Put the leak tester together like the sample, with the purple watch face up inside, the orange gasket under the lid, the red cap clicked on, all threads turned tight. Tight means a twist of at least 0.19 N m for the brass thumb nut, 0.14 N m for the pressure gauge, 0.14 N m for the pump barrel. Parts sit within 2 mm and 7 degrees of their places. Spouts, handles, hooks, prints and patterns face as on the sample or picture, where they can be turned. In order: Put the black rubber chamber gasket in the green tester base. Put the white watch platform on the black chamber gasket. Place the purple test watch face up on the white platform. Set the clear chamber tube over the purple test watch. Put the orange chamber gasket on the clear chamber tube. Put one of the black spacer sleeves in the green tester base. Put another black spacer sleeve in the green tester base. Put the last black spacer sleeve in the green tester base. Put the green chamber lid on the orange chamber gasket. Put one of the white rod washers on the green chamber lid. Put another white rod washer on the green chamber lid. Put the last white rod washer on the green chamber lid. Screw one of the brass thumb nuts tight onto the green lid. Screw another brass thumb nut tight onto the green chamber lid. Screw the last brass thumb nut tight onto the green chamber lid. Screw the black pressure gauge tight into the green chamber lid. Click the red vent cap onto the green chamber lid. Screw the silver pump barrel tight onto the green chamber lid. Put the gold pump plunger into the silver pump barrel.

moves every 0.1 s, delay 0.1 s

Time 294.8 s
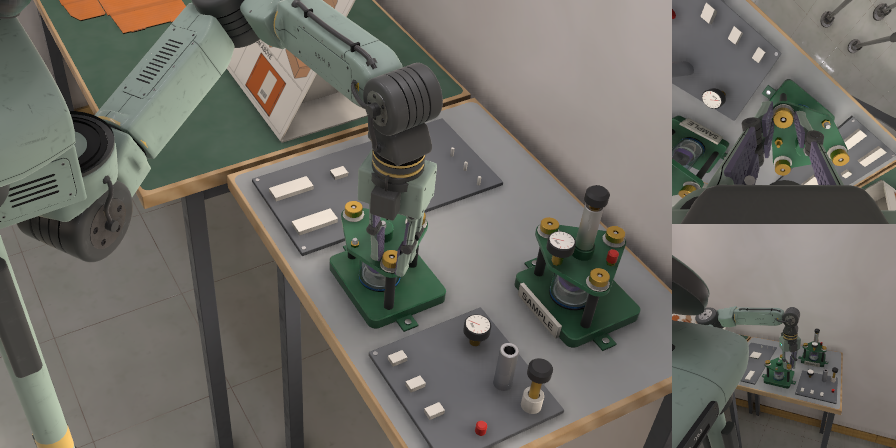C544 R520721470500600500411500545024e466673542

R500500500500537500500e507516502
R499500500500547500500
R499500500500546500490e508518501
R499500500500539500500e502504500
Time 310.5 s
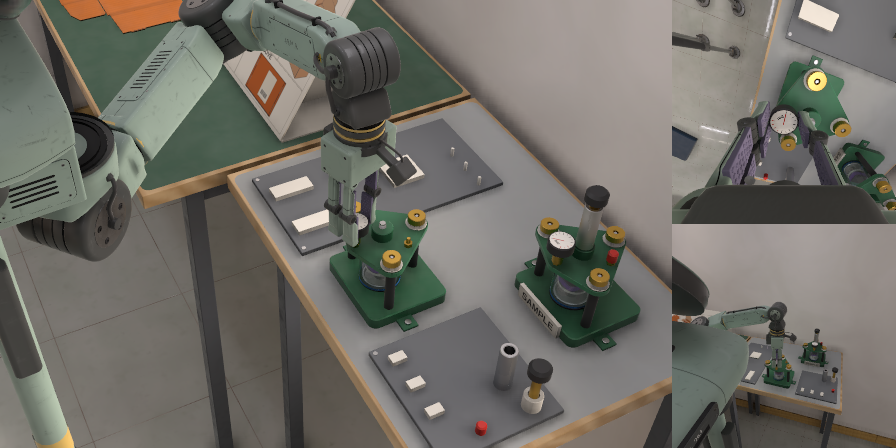C544 R508715479500600500570500571034e460683549

R501500500500494500500
R500500500500475500500
R500500500500456500500e487479500
R499500500500447500500e483472499
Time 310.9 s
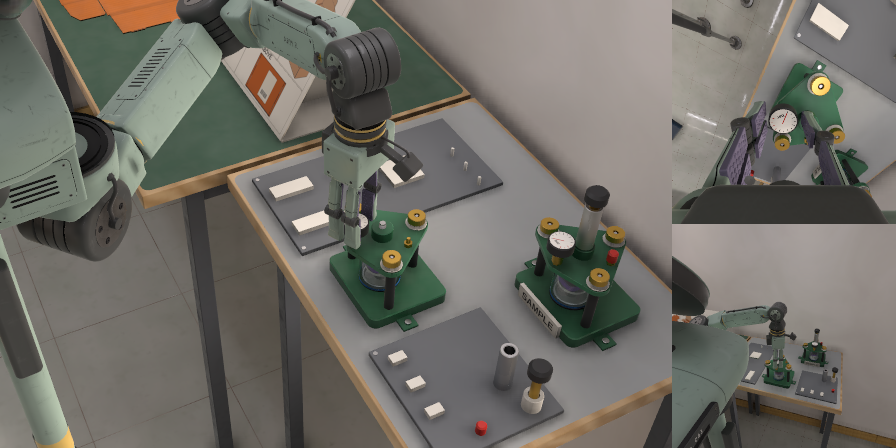C544 R508715479500600500541500591044e457678549

R499500500500446500500e483471497
R500500500500446500500
R500500501500445500500e491486497
R500500500500445500500e498498500
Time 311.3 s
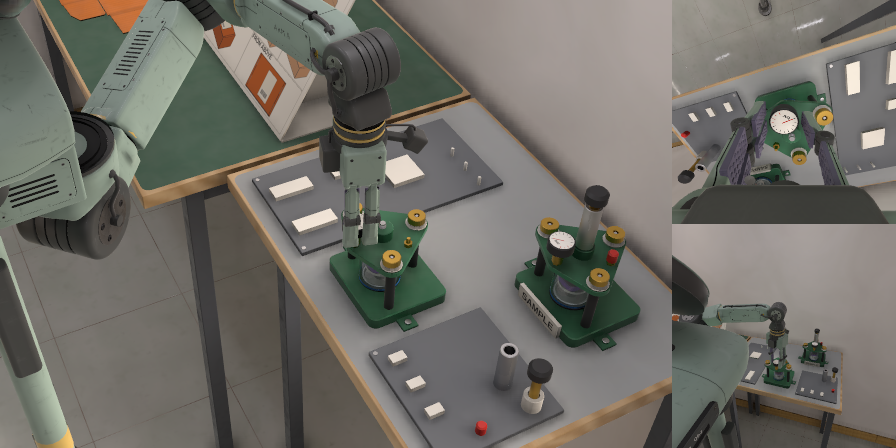C544 R508715479500600500453500588044e452669548

R500500500500446500500e499498500
R500500500500446500500e500500500
R499500500500445500500e501503501
R500500500500447500500e499499500
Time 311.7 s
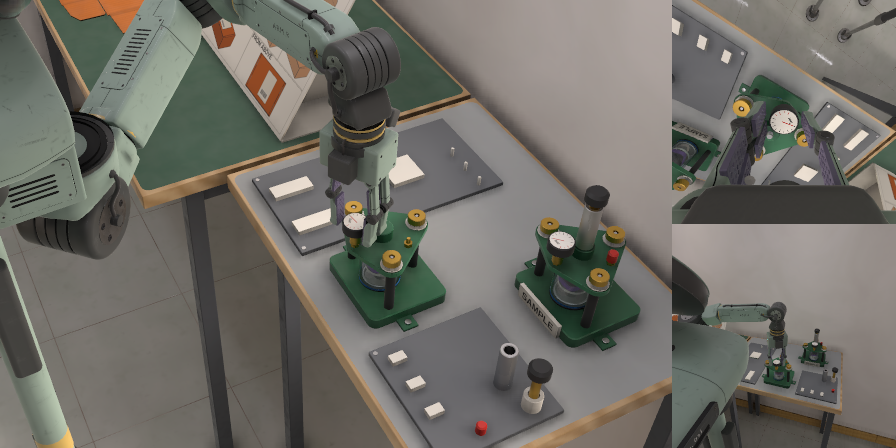C544 R508715479500600500407500536044e452669548

R500500500500445500500e500499500
R500500500500446500500e502503501
R500500499500447500500e500499500
R500500500500445500500e500500499
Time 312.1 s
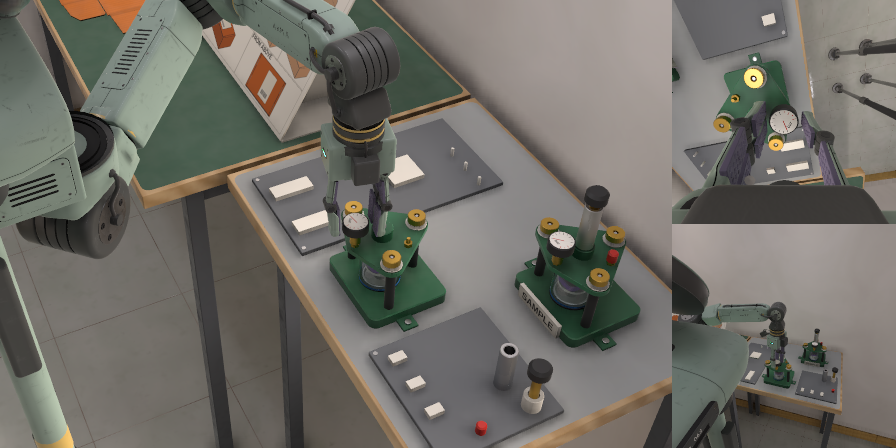C544 R508715479500600500414500448044e452668548

R500500500500445500500e501503500
R501500500500446500500e500499500
R501500500500446500500e500499500
R500500500500446500500e502503501
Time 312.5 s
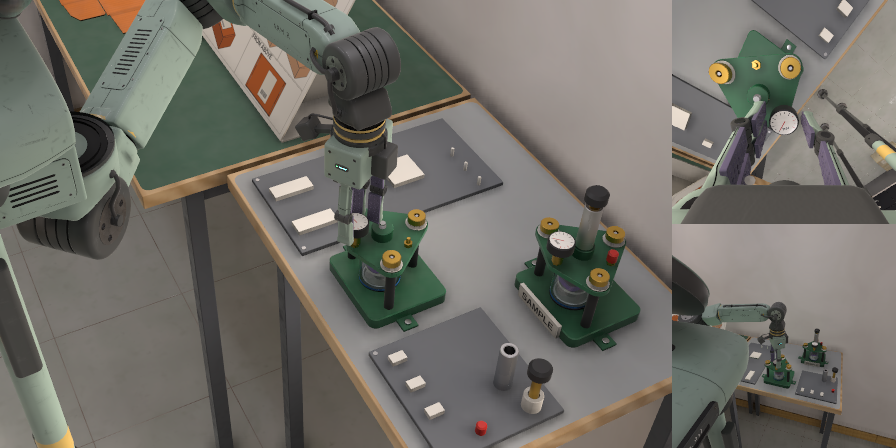C544 R508715479500600500470500405044e452668548

R500500500500447500500e499499500
R500500500500446500500e499499500
R500500500500446500500e498498500
R500500500500447500500e499498500
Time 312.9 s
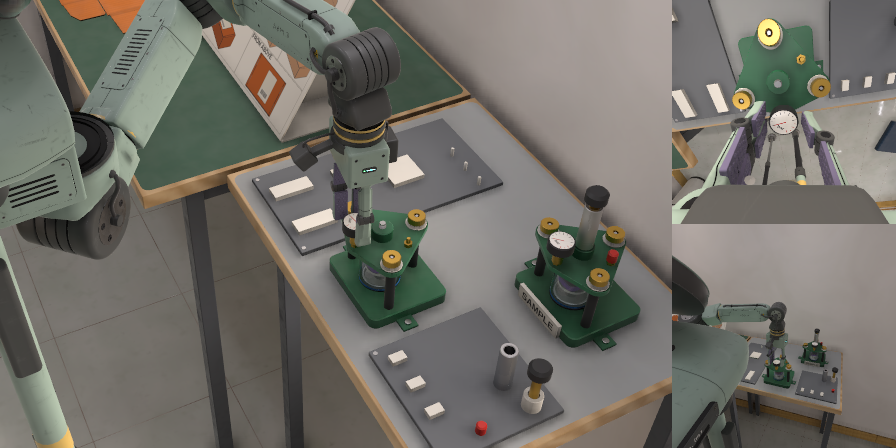C544 R508715479500600500556500417044e452668548

R500500500500446500500e501503501
R500500500500445500500e500501500
R500500500500445500500e498498500
R500500500500446500500e495493499
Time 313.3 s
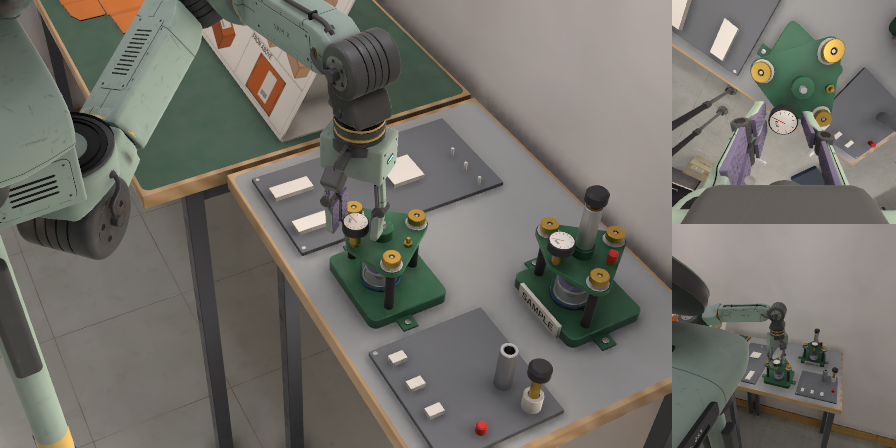C544 R508715479500600500597500475044e451668548

R500500500500451500485e497496500
R500500500500470500500
R500500500500494500500
R500500500500522500500
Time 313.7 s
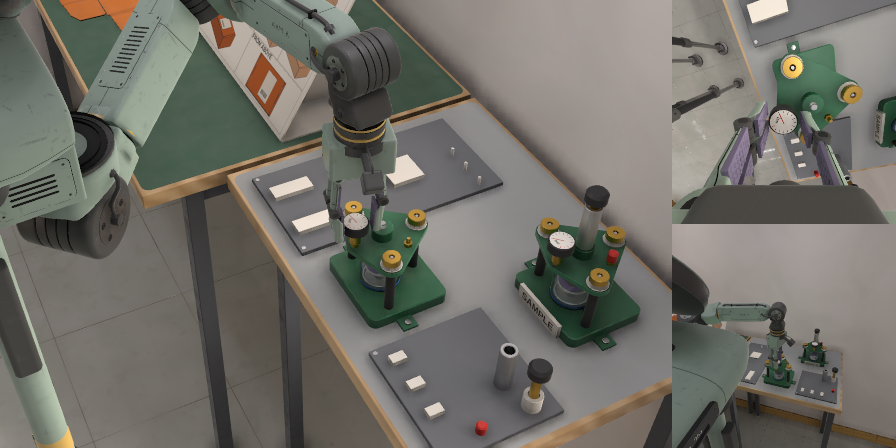C544 R508715479500600500599500515035e451667547

R500500500500543500500
R500500500499553500500
R500500500500555500493e511520503
R500500500500554500504e505509501
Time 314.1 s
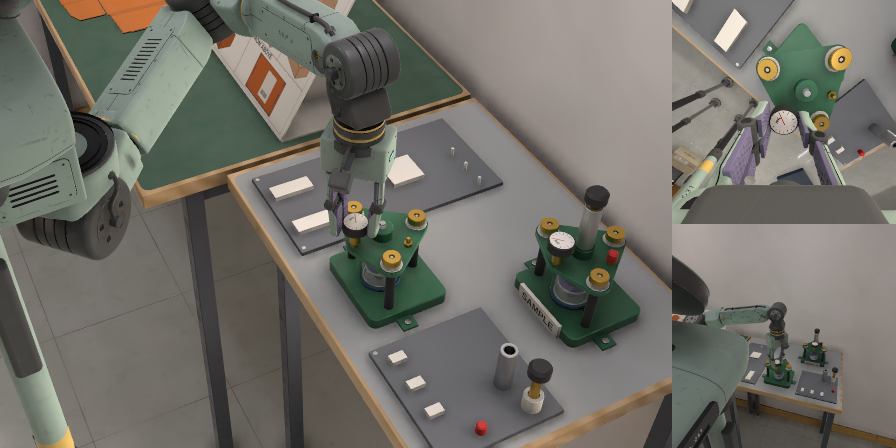C544 R508715479500600500587500450034e456677549

R500500500500555500500e500500500
R500500500500555500500e500500500
R500500500500555500500e501501500
R500500500500555500500e500500500
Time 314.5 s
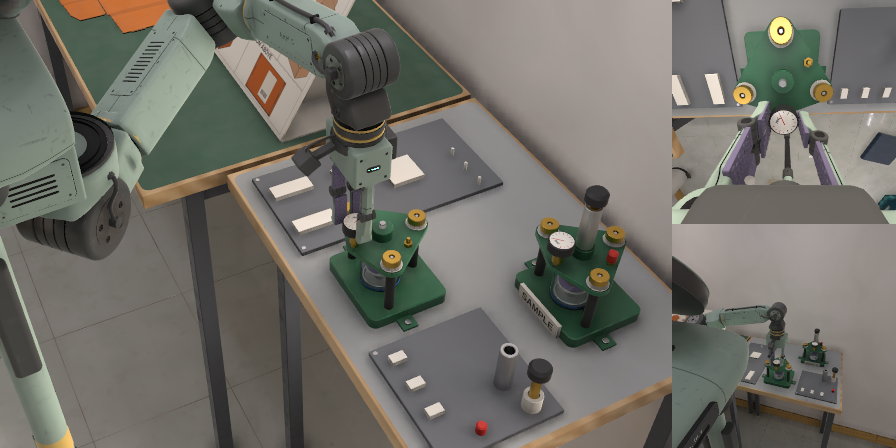C544 R508715479500600500523500403034e457677549

R500500500500555500500e499498500
R500500500500554500500e499498500
R500500500500555500500e499498500
R500500500500554500500e501502500
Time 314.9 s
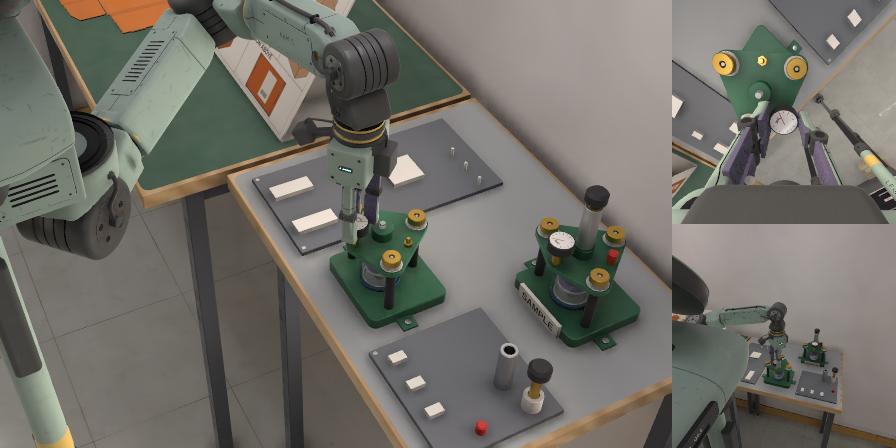C544 R508715479500600500445500417034e456677549

R500500500500554500500e499500500
R500500500500554500500e500501500
R500500500500555500500e501501500
R500500500500555500500e500500500
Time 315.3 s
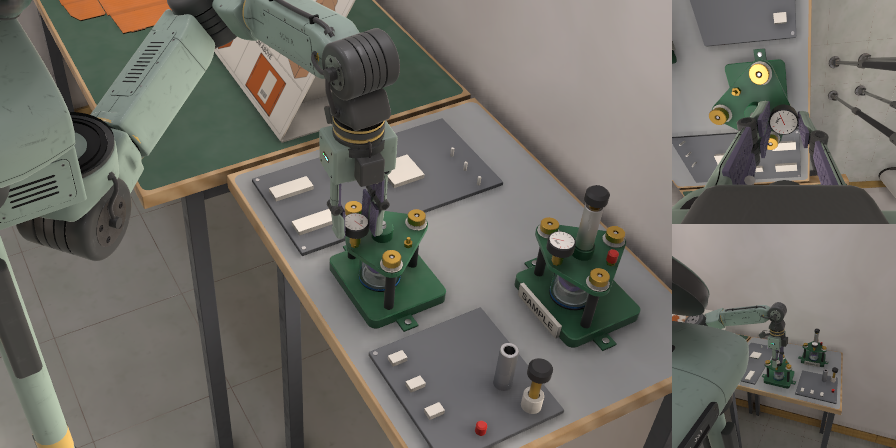C544 R508715479500600500400500493034e457677549

R500500500500555500500e499499500
R500500500500555500500e499498500
R500500500500555500500e499498500
R500500500500554500500e501502500
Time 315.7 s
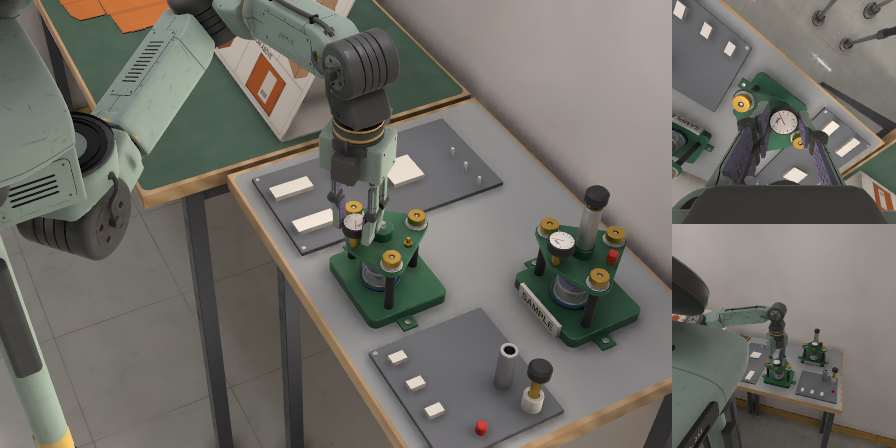C544 R508715479500600500420500560034e456677549

R500500500500555500500e500500500
R501500500500555500500e501501500
R501500500500553500500e501501500
R501500500500555500500e500500500
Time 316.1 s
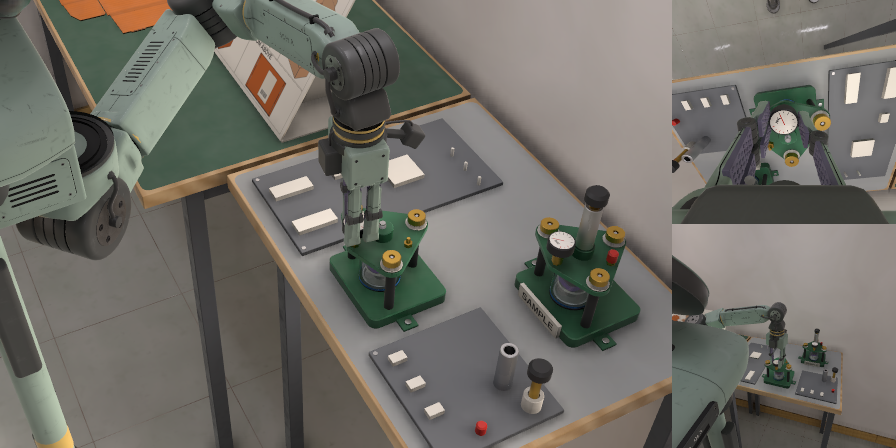C544 R508715479500600500498500600034e457677549

R500500500500554500500e502503500
R501500500500555500500e508514501
R501500500500550500500
R501500500500532500500e509515500
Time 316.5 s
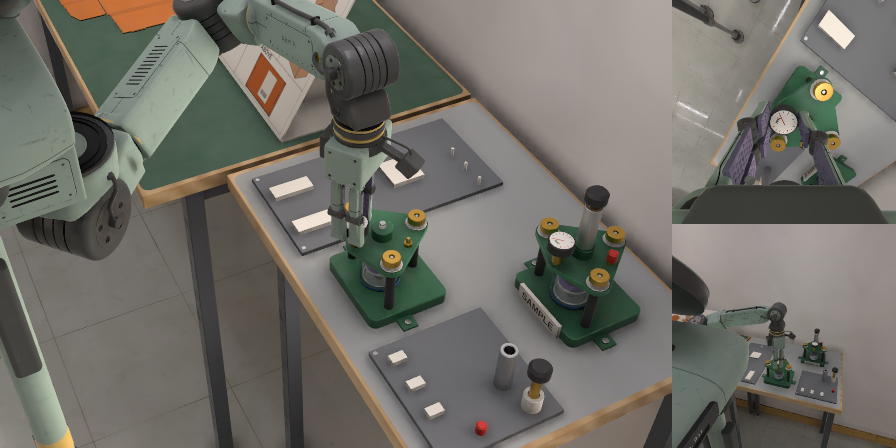C544 R508715479500600500567500574034e460683550

R500500500500512500500
hold
hold
R500500500500499500510
R500500500500494500500
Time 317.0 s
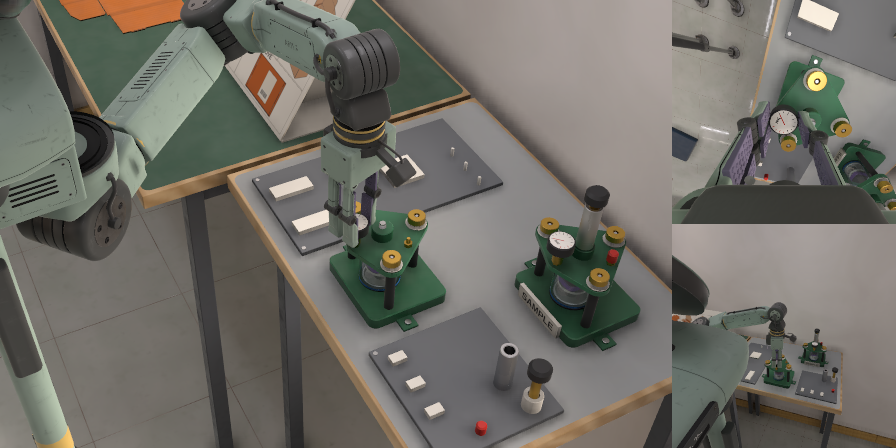C544 R508715479500600500570500571034e460684550

R500500500500476500500e493488500
R500500500500458500500
R500500500500450500500e485475499
R500500500500449500500
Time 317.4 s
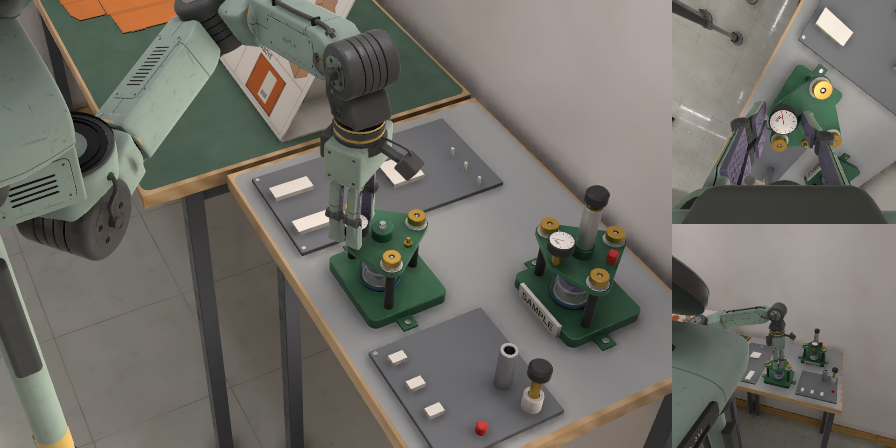C544 R508716479500600500524500597044e456676549

R500499500500450500500e485474496
R500500500500449500500e489483498
R499500500500449500500e494490498
R500500500500448500500e499500501
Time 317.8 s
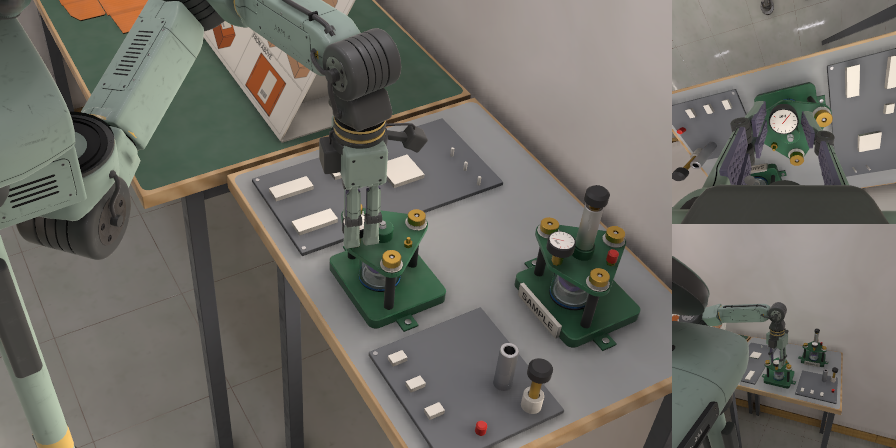C544 R508715479500600500450500586044e452668548

R500500500500449500500e500500500
R500500500500449500500e499499500
R500500500500449500500e502504501
R500500500500448500500e501502501
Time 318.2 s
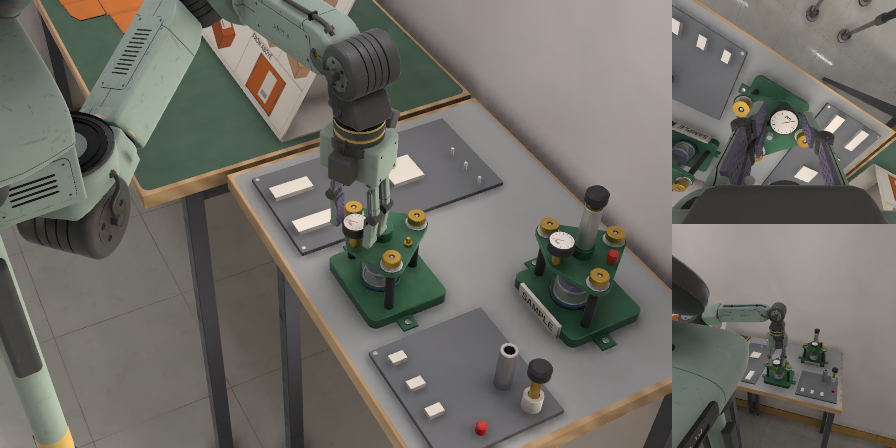C544 R508715479500600500407500536044e452669548

R500500500500448500500e500500500
R500500500500448500500e500500500
R500500500500448500500e499497499
R500500500500448500500e500500500
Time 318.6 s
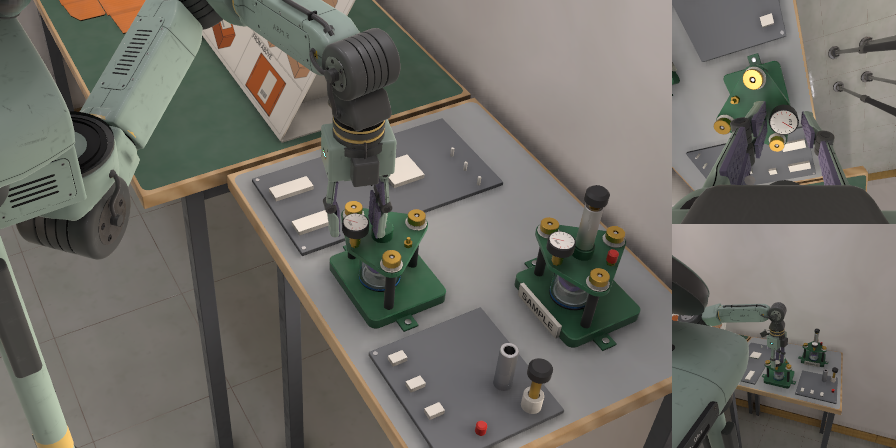C544 R508715479500600500408500461044e452668548

R500500500500448500500e499499499
R500500499500448500500e500499499
R500500500500448500500e503504501
R500500500500449500500e501502501
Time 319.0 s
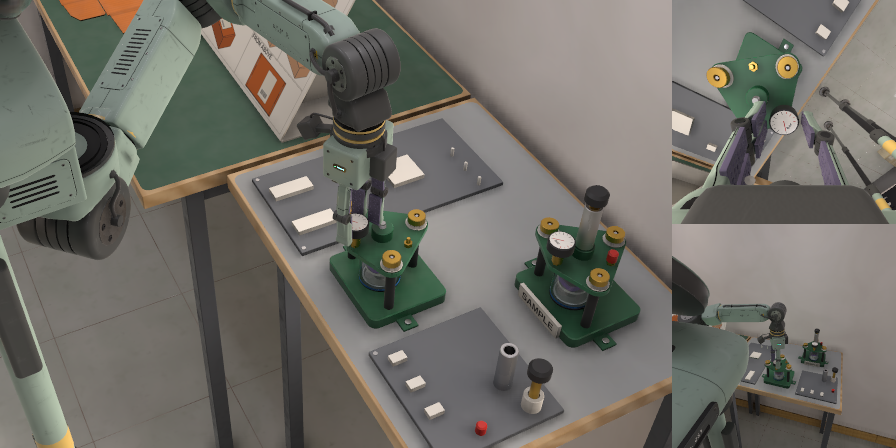C544 R508715479500600500462500408044e452669548

R501500500500448500500e500499500
R501500500500448500500e500500500
R500500500500448500500e498498500
R500500500500448500500e499500500
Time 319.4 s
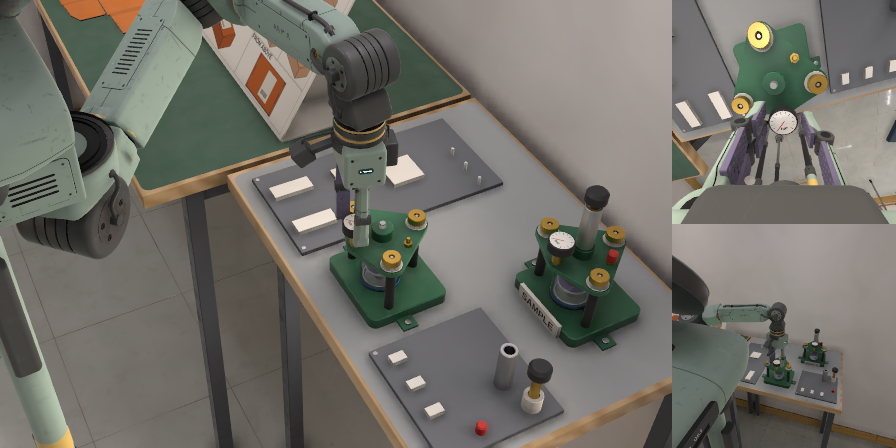C544 R508715479500600500537500407044e452668548

R500500500500448500500e502504501
R500500500500449500500e500501501
R500500500500448500500e500501501
R500500500500452500485
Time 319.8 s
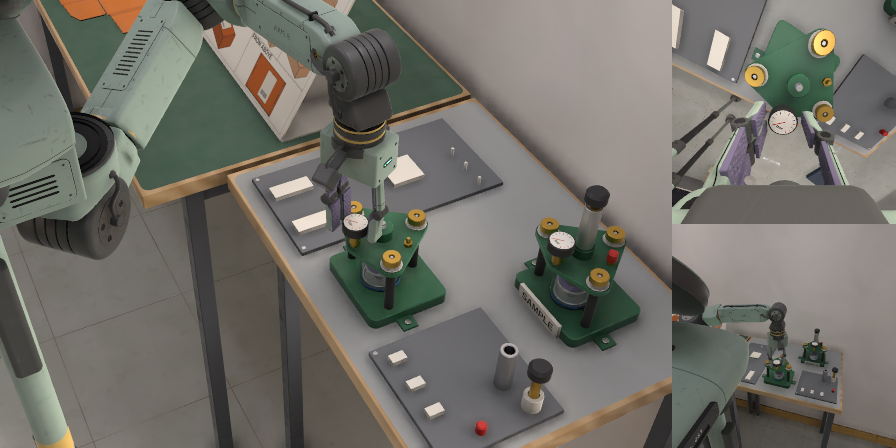C544 R508715479500600500592500460044e452669548

R500500500500470500500e497495499
R500500500500495500500
R500500500499522500500
R501500500500542500500
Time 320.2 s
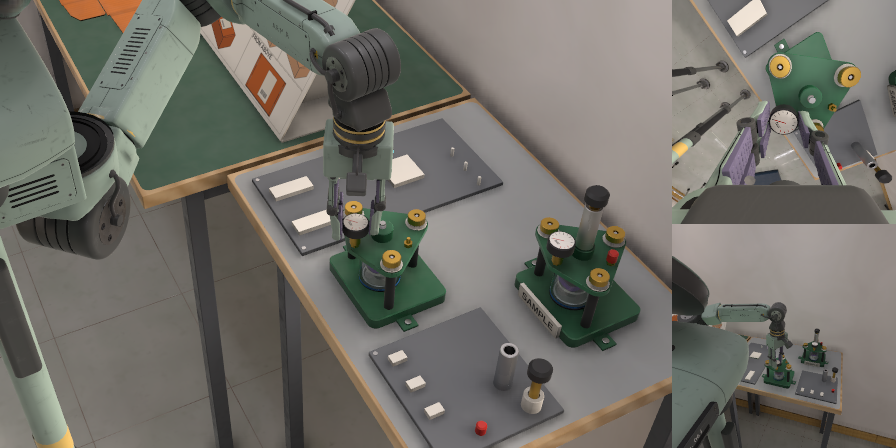C544 R508715479500600500598500480034e453670548

R501500500500550500500e514524504
R501500499500551500493e507512502
R501500499500551500504e504507501
R500500500500553500500e500501500
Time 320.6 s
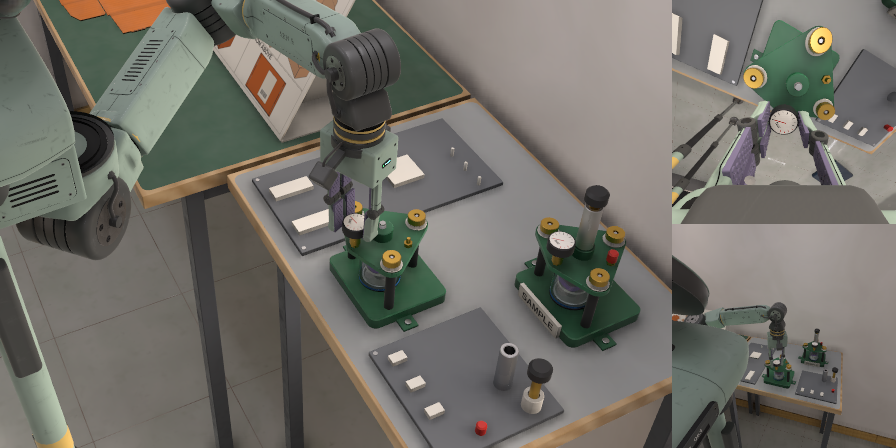C544 R508715479500600500566500425034e457677549

R500500500500552500500e500500500
R500500500500552500500e500499500
R500500500500552500500e502504501
R500500500500553500500e502503500
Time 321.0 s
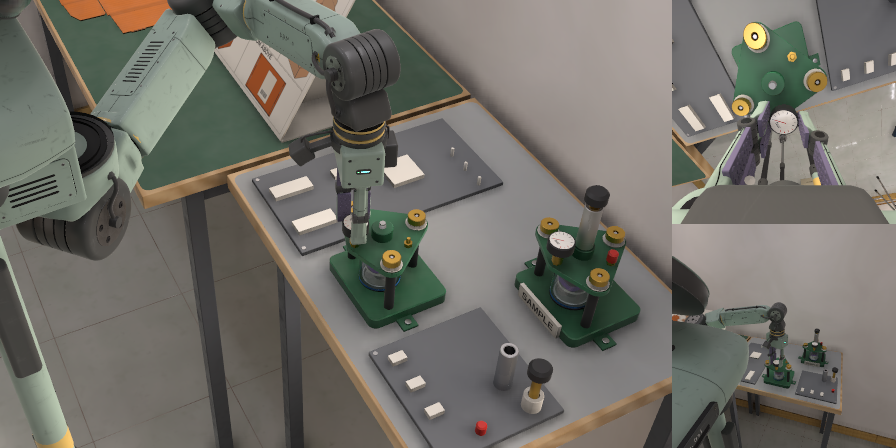C544 R508715479500600500493500400034e457677549

R500500500500552500500e499499500
R500500500500552500500e500500500
R500500500500551500500e499498500
R500500500500552500500e500500500
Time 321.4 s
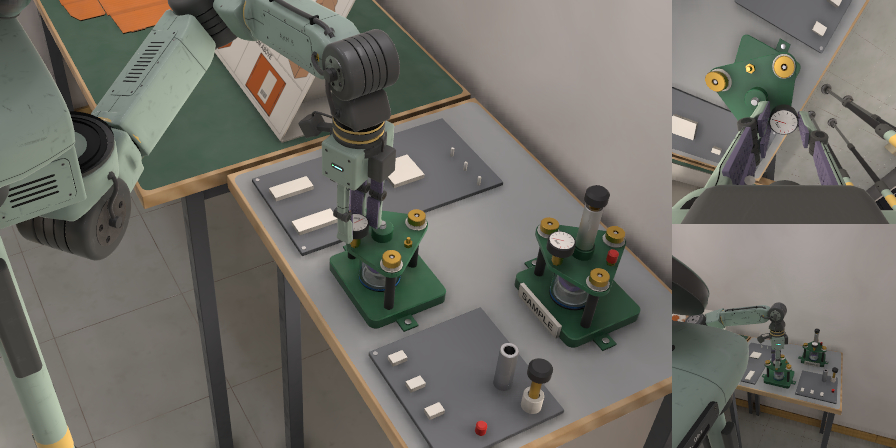C544 R508715479500600500420500441034e457677549

R500500500500552500500e500500500
R500500500500552500500e499499500
R500500500500552500500e500501500
R501500500500552500500e499498500
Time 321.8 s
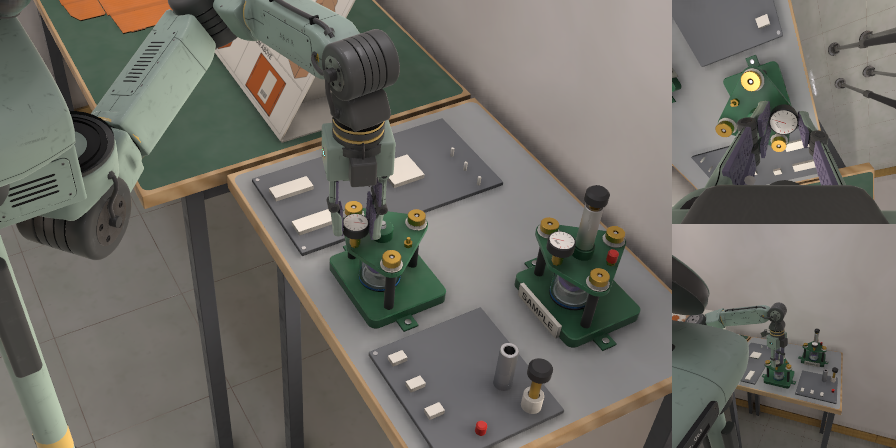C544 R508715479500600500400500504034e457678549

R501500500500552500500e500500500
R501500500500551500500e500500500
R501500500500552500500e499498500
R501500500500553500500e500501501
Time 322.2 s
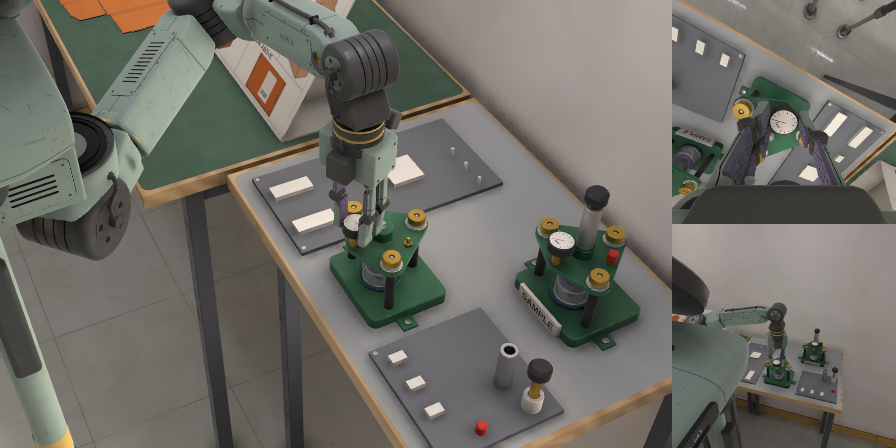C544 R508715479500600500432500573034e456677549

R501500500500551500500e499499500
R501501500500552500500e500500500
R501501500500551500500e500500500
R501501500500553500500e505509501
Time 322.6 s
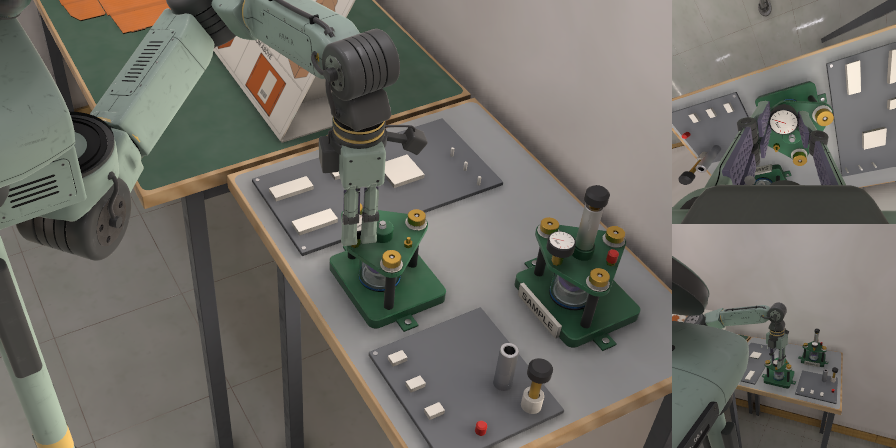C544 R508716479500600500513500599034e456677549

R501501500500551500500e510518501
R501501500500548500500e505508500
R501501500500530500500e498497500
hold
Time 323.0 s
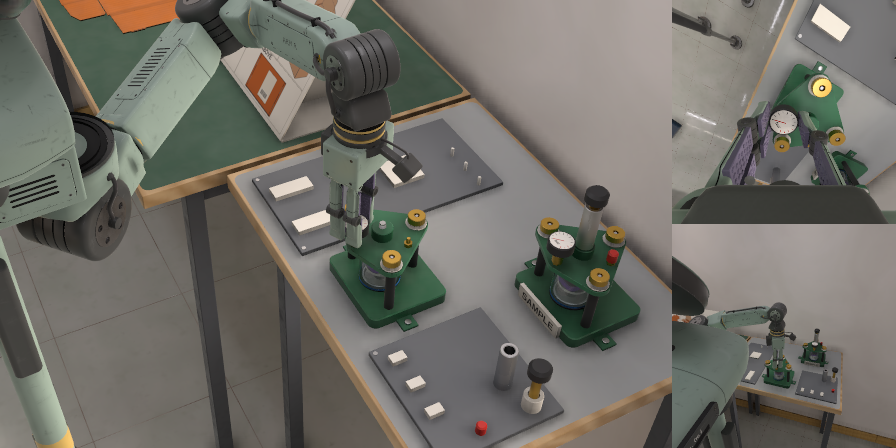C544 R508716479500600500570500572034e458680550

hold
R501500500500500500500
hold
R501500500500499500510
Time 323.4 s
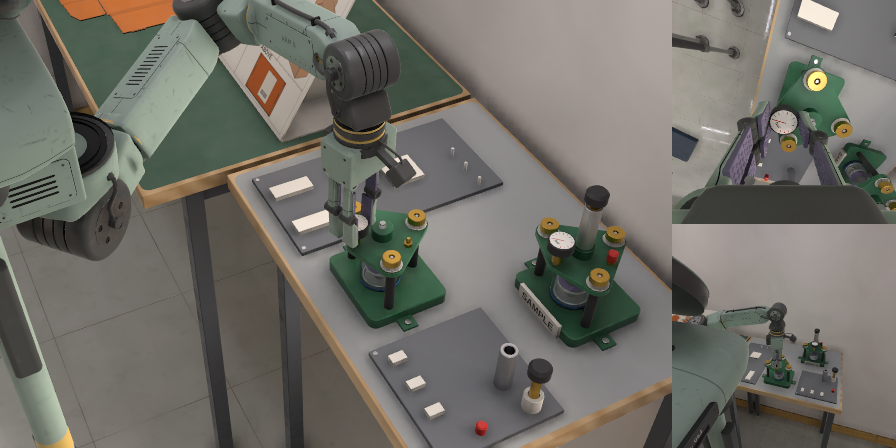C544 R508716479500600500571500570034e458680550

R501500500500498499500
R500501500500494500500
R499500500500477500500e493488500
R500500500500458500500
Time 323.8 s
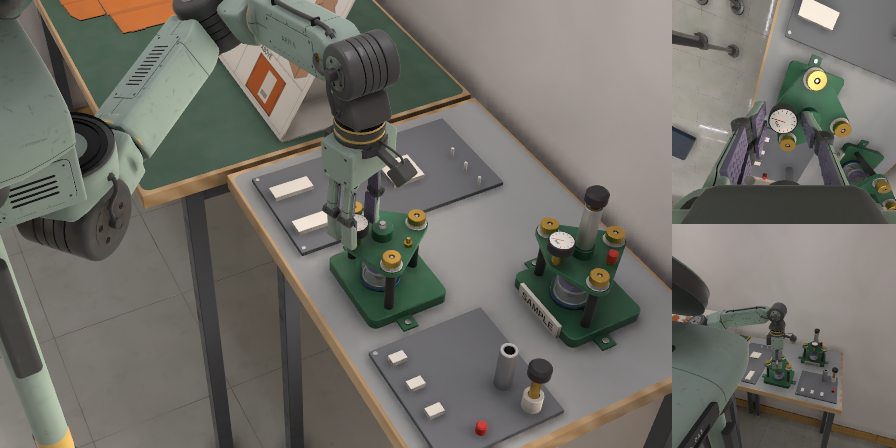C544 R508716479500600500559500580044e457678549

R500500500500449500500e485474497
R500500500500448500500
R500499500500449500500e492486497
R499500500500448500500e498500501
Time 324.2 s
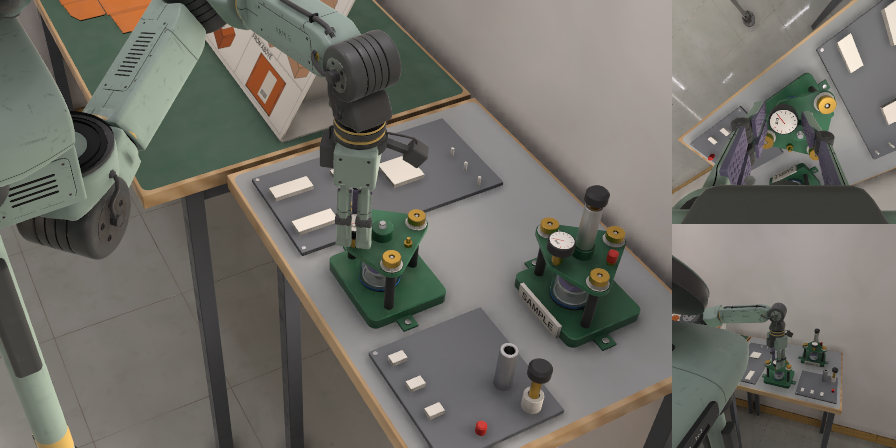C544 R508716479500600500487500599044e452669548

R500500501500447500500e498500501
R500500500500448500500e500501501
R500500500500449500500e499499500
R500500500500451500486e500500500
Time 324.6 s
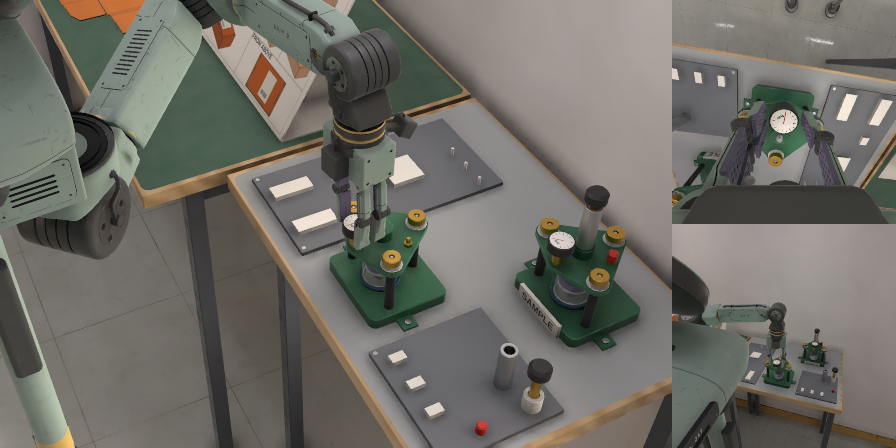C544 R508716479500600500427500568044e452669548

R500500500500471500500
R500500499500494500500
R500500500500510500500
R500500500500522500500
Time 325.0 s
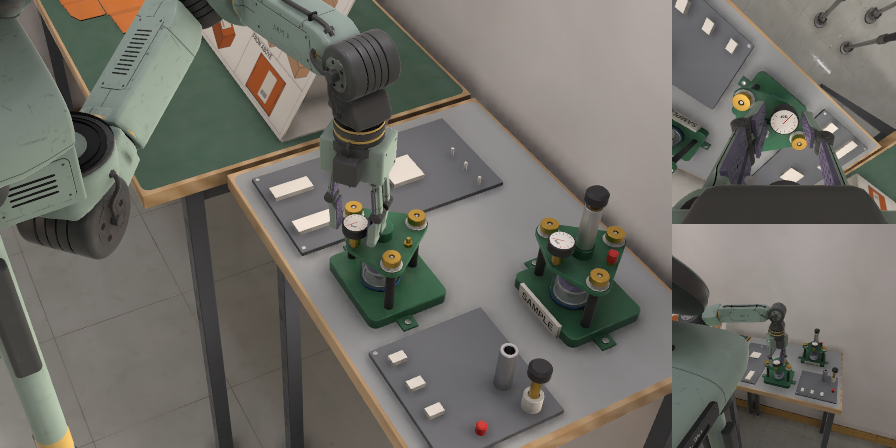C544 R508716479500600500410500544044e452670548

R500500500500537500500
R500500500500547500500e512521503
R500500500500546500500e503506501
R501500500500540500500e501502500
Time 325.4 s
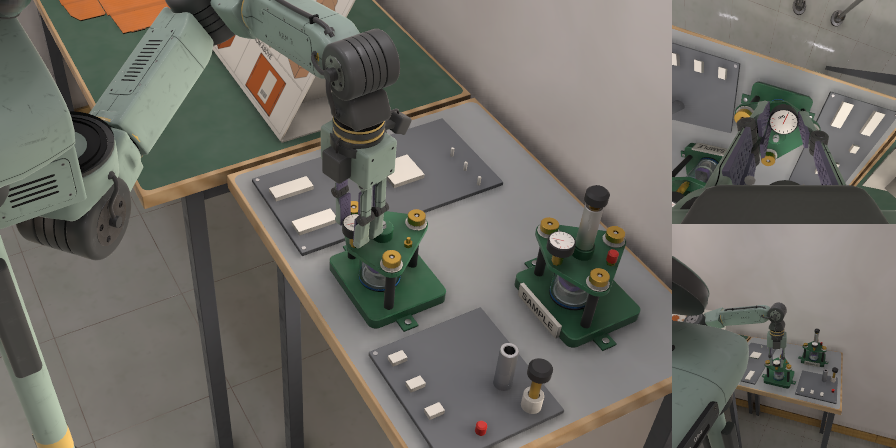C544 R508716479500600500445500584034e456677549

R501500500500534500495e502503500
R501500500500529500500e498496500
R500500500500524499500
R500500500500519499500
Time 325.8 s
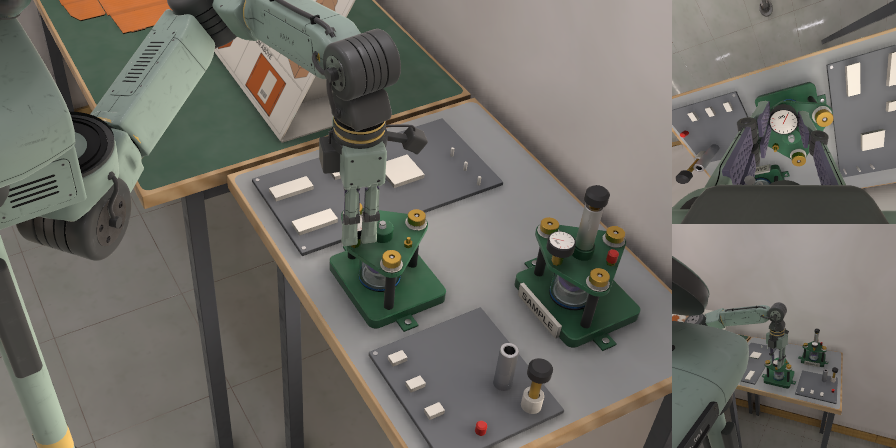C544 R508716479500600500494500600034e456677549

R501500500500511500500e502503500
R501500500500505500500
hold
hold
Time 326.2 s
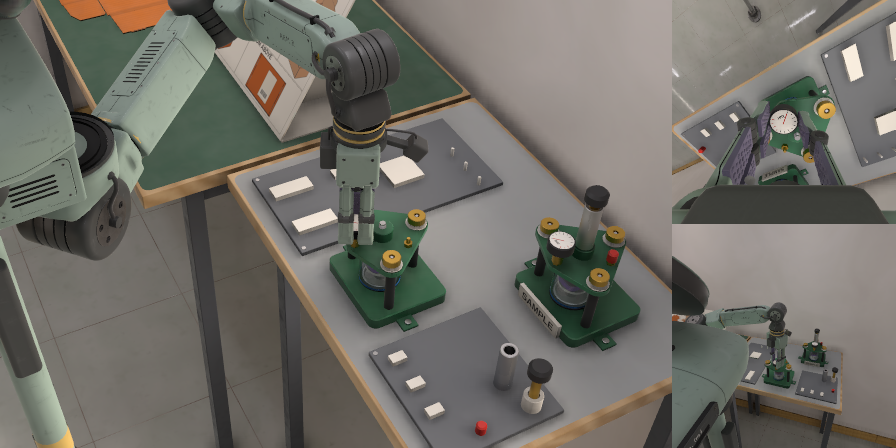C544 R508716479500600500503500600034e456678550

R500500500500501500510
hold
hold
hold
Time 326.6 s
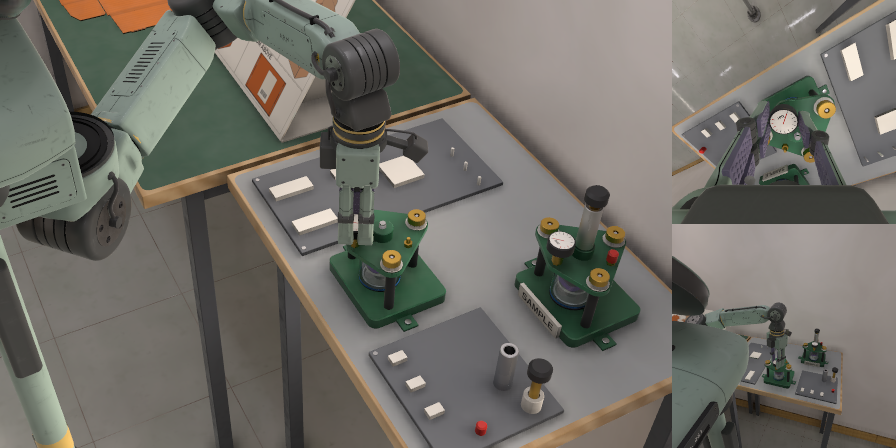C544 R508716479500600500504500600044e457678550

R500499500
R500491500
R502484497500500500480
R511487484500501500500
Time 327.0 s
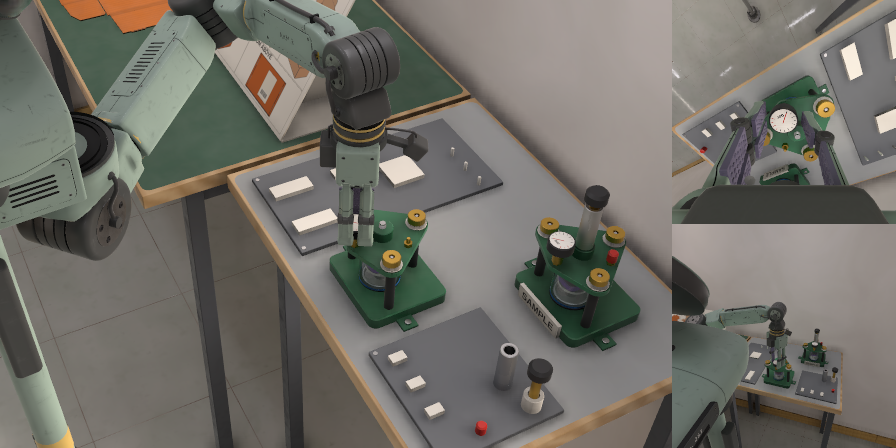C544 R508712479500600500504500600044e457676549

R520496471500503500500e529489479
R525506463500504500500e534491474
R526512461500504500500e536497472
R526517463500504500500e534502473
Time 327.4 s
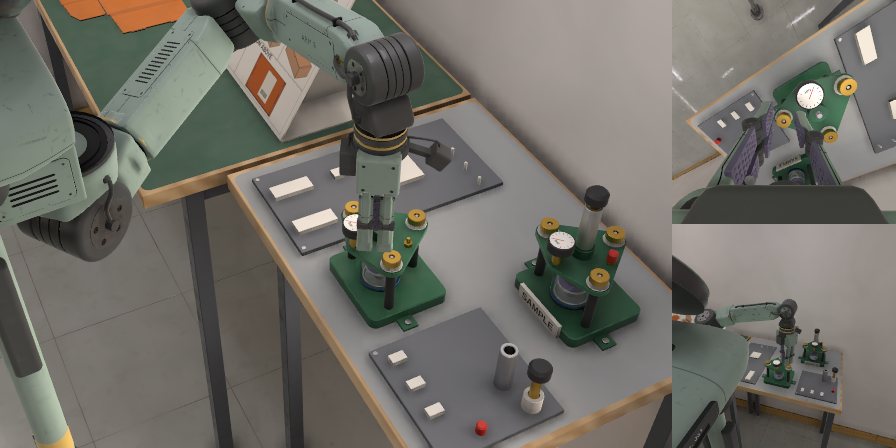C544 R518713464499600500510500600024e471673538

R526520464500504499500e532505473
R525521463500504499500e531507472
R525522463499504499500e530508470
R525522464499503499500e527509470
